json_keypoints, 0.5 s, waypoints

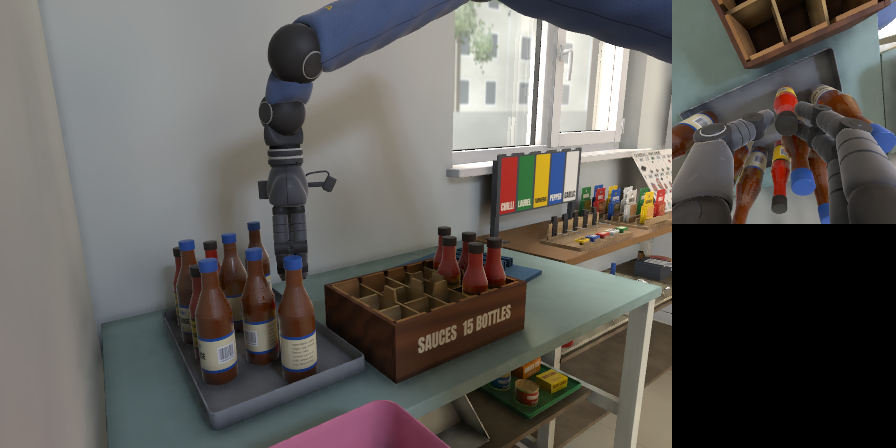R 748 119 170, 0 -1 -100, -76 65 -1, 24, tips 0 -24 177, 15 23 178, -15 23 179. Base. Camera 206 560 387, 68 -70 -21, -72 -69 -4
{"arm": {"points": [747.7, 120.0, 290.0, 764.8, 104.9, 170.1, 731.1, 133.7, 169.9], "thumb": [0.0, -24.0, 176.6], "index": [15.2, 22.8, 178.3], "middle": [-15.2, 22.7, 178.6]}, "base": [0.0, 0.0, 0.000]}

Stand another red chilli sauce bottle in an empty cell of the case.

{"arm": {"points": [747.4, 120.5, 285.0, 755.5, 113.4, 165.1, 740.3, 126.3, 165.0], "thumb": [0.0, 1.8, 164.6], "index": [15.2, 2.5, 170.1], "middle": [-15.2, 1.4, 169.4]}}
